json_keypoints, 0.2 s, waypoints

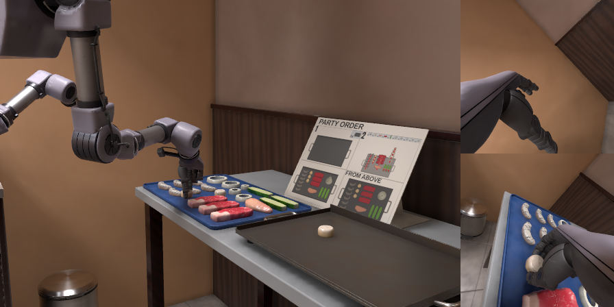R 485 -199 884, 0 0 -100, 89 45 0, 31, tips 15 24 124, 23 70 125, 5 70 125, -11 40 62, -27 38 56. L 513 236 1088, 39 28 -88, -86 -23 -45, 96, tips 15 12 123, 26 -105 124, 5 -106 125, -16 -106 122, -40 -102 103. Base. Camera -724 -948 1261, 88 43 -17, 44 -90 0
{"right": {"points": [484.4, -199.2, 1004.4, 462.0, -210.9, 884.4, 507.6, -187.7, 884.5], "thumb": [15.1, 23.6, 124.3], "index": [22.5, 69.9, 125.1], "middle": [5.0, 69.7, 125.5], "ring": [-11.4, 39.9, 61.9], "little": [-27.1, 37.5, 56.0]}, "left": {"points": [466.7, 203.1, 1193.3, 463.4, 223.2, 1061.5, 563.4, 249.7, 1114.2], "thumb": [15.0, 12.0, 123.1], "index": [25.9, -105.4, 124.4], "middle": [5.0, -106.2, 125.3], "ring": [-16.1, -106.3, 121.7], "little": [-39.7, -102.0, 103.2]}, "base": [0.0, 0.0, 0.000]}

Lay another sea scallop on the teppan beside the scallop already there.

{"right": {"points": [484.3, -199.2, 1060.3, 468.3, -207.5, 940.3, 500.9, -190.9, 940.3], "thumb": [15.2, 29.5, 123.3], "index": [22.6, 66.3, 124.5], "middle": [5.0, 65.0, 124.5], "ring": [-11.4, 41.0, 58.2], "little": [-27.1, 38.5, 52.6]}, "left": {"points": [467.1, 203.6, 1194.1, 463.3, 223.5, 1062.4, 563.6, 249.7, 1114.5]}, "base": [0.1, -0.2, 0.000]}
